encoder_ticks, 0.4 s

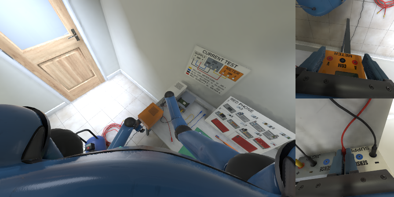R joints -13 21 61 -17 -70 55, 606 -159 46, 27 -22 -94, 62 78 0, 10. L joints -19 -22 114 5 -77 -20, 329 109 64, 20 -16 -97, 62 78 0, 94. Torso joints 795. Base. Camera 98 8 906, 52 6 -85, 12 -99 0
1904,2291,2741,1857,1253,2679,10,1831,1796,3340,2107,1168,1822,94,795,0,0,2048

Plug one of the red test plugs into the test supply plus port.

1920,2313,2706,1858,1272,2668,0,1829,1799,3338,2106,1166,1824,94,795,0,0,2048
